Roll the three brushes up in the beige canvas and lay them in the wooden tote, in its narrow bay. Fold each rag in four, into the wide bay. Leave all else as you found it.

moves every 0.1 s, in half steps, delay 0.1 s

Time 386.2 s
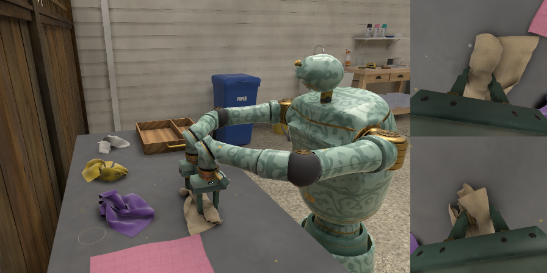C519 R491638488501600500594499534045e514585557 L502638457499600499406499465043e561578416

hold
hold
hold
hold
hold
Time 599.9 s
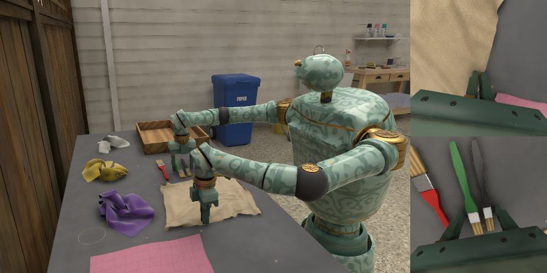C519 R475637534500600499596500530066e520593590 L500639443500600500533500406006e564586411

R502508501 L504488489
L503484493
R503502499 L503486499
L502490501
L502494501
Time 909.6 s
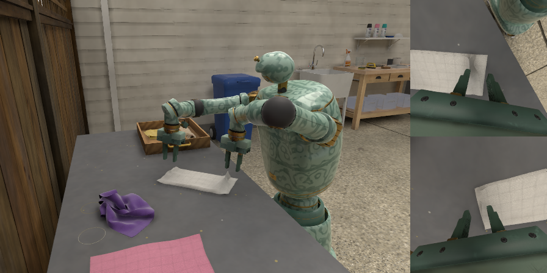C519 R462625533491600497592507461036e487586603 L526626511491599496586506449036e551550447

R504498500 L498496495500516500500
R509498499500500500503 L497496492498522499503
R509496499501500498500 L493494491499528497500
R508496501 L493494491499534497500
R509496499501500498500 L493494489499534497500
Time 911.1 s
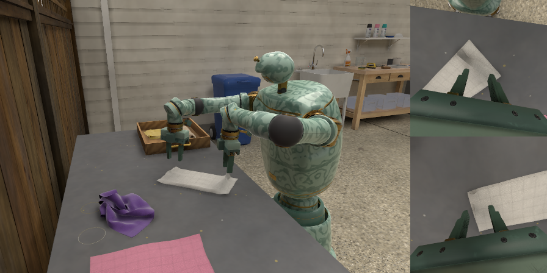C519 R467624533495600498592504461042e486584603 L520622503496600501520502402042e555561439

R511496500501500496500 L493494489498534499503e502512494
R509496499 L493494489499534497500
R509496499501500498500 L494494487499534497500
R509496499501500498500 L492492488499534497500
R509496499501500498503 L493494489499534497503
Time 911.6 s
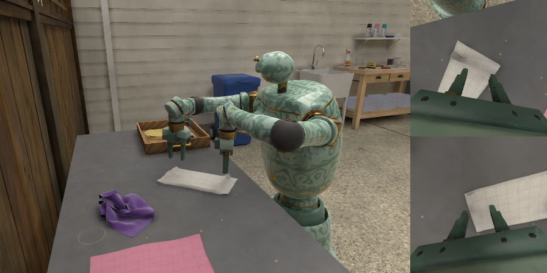C519 R470623532497600499592502461046e486582602 L518621500498600501489501401047e556564437

R510496497501500498500 L493496489499534497500
R511496498501500498500 L492494488498534499500
R511498498 L490494492498534499500
R511498500498500499504 L489498496500534500503
R511500498 L484500496500536500500
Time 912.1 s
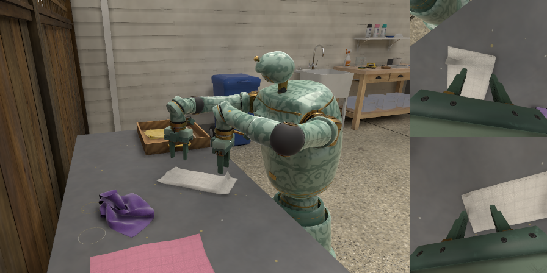C519 R472622532499600500592501461053e487581602 L516620497500600501458501409053e556566437

R514500497 L484500496500536500500
R514500497 L484500498502534501500
R514498497500500500503 L484500498502534501504
R514500497 L484502498502534501500
R514500497497500501500 L483502500501534503500
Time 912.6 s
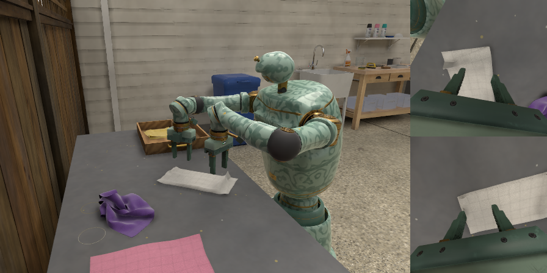C519 R476623531499600499592501462056e487581602 L511620496501600502429502429057e554572437

R514500497 L483502500499534502500
R514500497498500499504 L483500500500534500503
R514500497 L484500498502534501500
R514500497500500500500 L485502499502534501500e492526505
R514498497499500502500 L484502498501536503500
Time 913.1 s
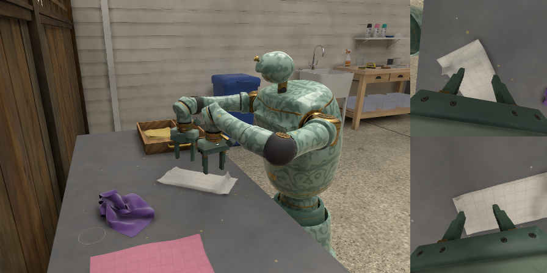C519 R479623530499600498592500461060e486582602 L506621495501600503411502455060e551576439

R514500497497500501504 L483502500501536503504
R512500496 L483500500502534501500
R514500497 L485500499500534500500
R514500497 L484502498500534500500
R514500497500500500503 L484500498501534503504
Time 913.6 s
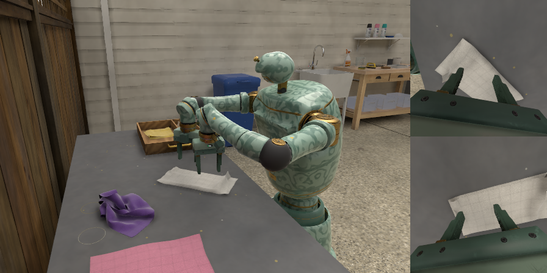C519 R482623529498600497592500461064e486582602 L502621495502600504402502482064e550580441

R514500497497500501500 L484500498501534503500
R514498497e501508498 L484502498502534501500
R517500496 L482502502500534500500
R519502494500500500503 L477504504500532500500
R527504491 L469508510502532501500
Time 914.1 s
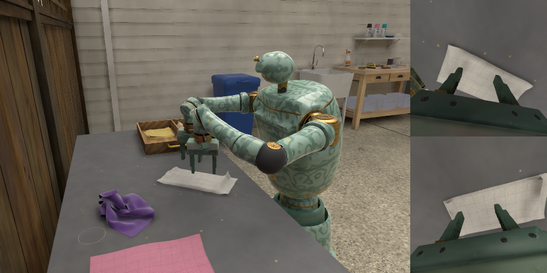C519 R486624528498600495592500461070e487583602 L497622495502600505401502514068e547584443

R533506487497500501500 L461510513504530501503
R535508486 L456512515503526503500
R535508486497500501500 L458512516501520503500
R528506487 L466510515501514503500e481520533
R520504493 L479506509499508502500e487516523
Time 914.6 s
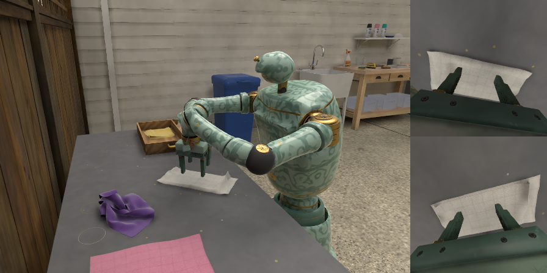C519 R494626525496600494592501461070e487583599 L487625498504600506407501536071e541588451

L490502505499504502500
hold
hold
hold
R502504501 L502504501
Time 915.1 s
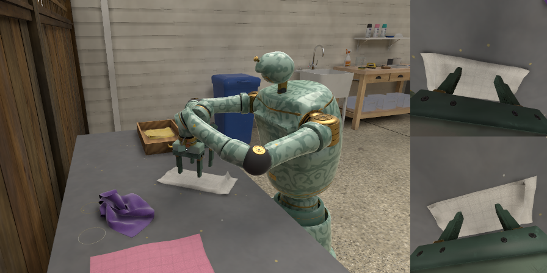C519 R495626524496600494592501461070e487584598 L485626499503600506408500539071e539590455

R502512501 L504512501500498500500
R504522501500498500500 L506522500502496501500
R503530503498496499500 L506530500502496501500
R505536504499494497500 L506536502500496500500
R503534503 L506534502499496502500
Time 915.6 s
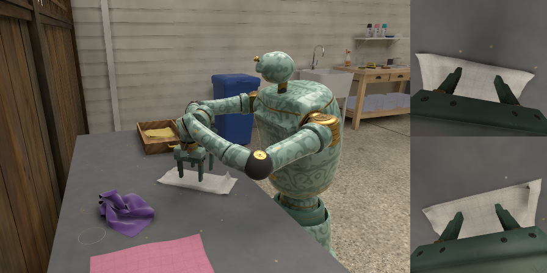C519 R496631525497600493593500463070e487587599 L486631499503600507407500537071e540594454

R503526503500498500500 L506526502499496502500
R504516501e504520501 L506516502
R502506501 L504508501
R502502501
hold
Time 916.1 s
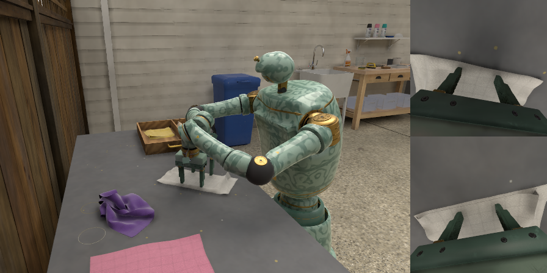C519 R496637525498600493593500465070e488593600 L487637499502600506406500535071e542599454

L500498500500500500497
L500498500500500500496
R502502501 L502502501
R502504501 L502504501500500500503
R502506501 L502506501
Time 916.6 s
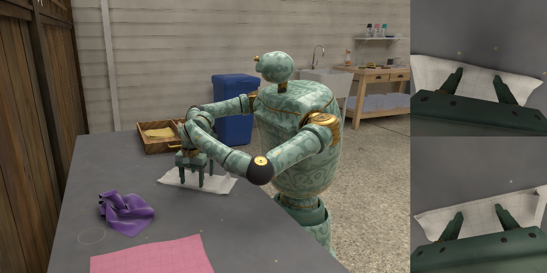C519 R496637525498600493593500464070e488593600 L487637499502600506406500535067e542599454

R500506500 L502506501
R500506500 L502506501
R502506501 L500506500
R502506501 L500506500
L500506500
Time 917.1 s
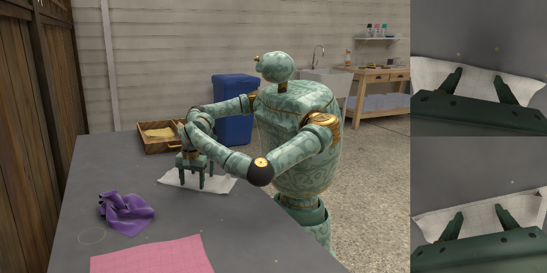C519 R496638525497600493593500464070e488594600 L487639499502600507406500535070e542600454

L500506500
R500506500501498498493 L500508500500500500493
hold
R502506501500500500490 L500506500
hold
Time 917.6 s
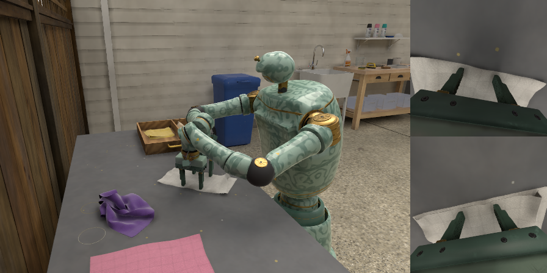C519 R496638525497600494594500465056e488594600 L487639499503600506406500535063e542600454

R502506501499500497510
hold
R500506500 L500504500502500501503
hold
L500506500
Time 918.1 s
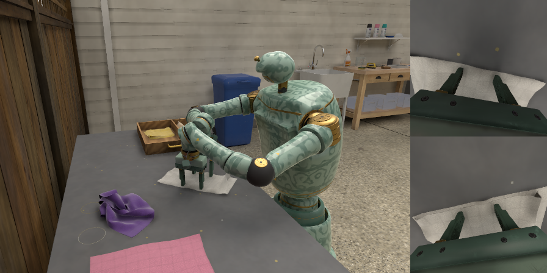C519 R497638525498600493594500465065e488594600 L487639499503600507406500535066e542600454

L500506500500500500497
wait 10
L500508500
hold
R500508500 L500506500
hold
L499506502501500503503
R500506500
